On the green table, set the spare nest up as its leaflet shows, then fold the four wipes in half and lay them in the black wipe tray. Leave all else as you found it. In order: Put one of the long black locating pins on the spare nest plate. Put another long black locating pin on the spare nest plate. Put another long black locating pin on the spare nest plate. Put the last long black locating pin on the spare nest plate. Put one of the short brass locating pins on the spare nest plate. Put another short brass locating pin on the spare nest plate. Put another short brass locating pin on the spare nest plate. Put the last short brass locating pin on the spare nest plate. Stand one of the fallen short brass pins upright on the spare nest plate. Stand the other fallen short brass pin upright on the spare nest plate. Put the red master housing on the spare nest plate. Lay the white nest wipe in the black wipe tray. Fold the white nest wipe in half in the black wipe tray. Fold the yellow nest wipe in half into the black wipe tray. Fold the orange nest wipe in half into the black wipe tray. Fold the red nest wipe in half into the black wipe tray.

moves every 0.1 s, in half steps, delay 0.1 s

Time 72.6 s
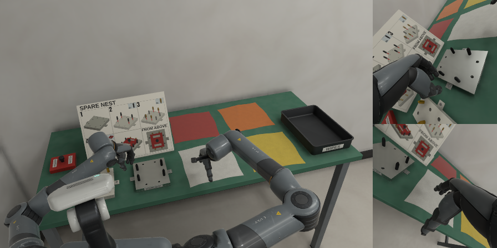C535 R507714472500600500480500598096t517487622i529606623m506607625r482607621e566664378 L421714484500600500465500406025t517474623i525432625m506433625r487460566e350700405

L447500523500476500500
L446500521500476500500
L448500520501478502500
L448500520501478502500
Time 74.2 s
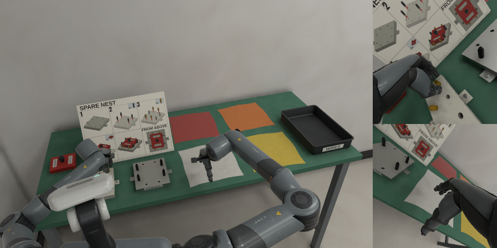C535 R507714472500600500480500598096t517487622i529606623m506607625r482607621e566664378 L396728495500600500502500400025t517474623i525432625m506433625r487460566e345704399

hold
hold
L499500498t500495500i499505500m500505500
L498500496
Li499506500m500505500
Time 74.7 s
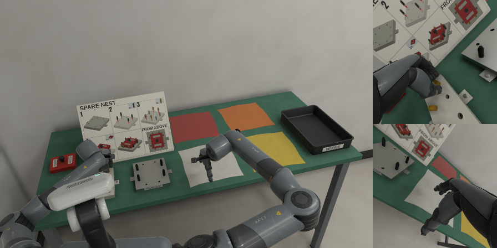C535 R507714472500600500480500598096t517487622i529606623m506607625r482607621e567664378 L396729495500600500502500400024t517473623i525433625m506434625r487460566e345704399

Lt500496500i499506500m500505500
Lt500496500i499506500m500505500
Li499506500m500505500
Lt500496500i499506500m500505500
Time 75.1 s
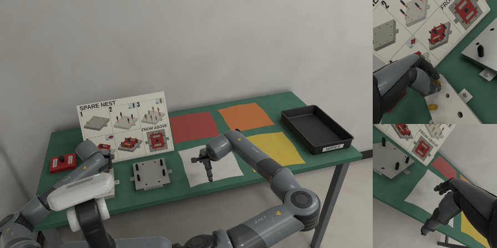C535 R507714472500600500480500598096t517487622i529606623m506607625r482607621e566664378 L396729495500600500502500400011t517468623i525441625m506441625r487460566e345704398

Lt500498500m500505500
Lt500501500i500501499m500505500
Lt501493498i500506498m500503498r500500499
Lt502485495i499508497m500504497r500500497
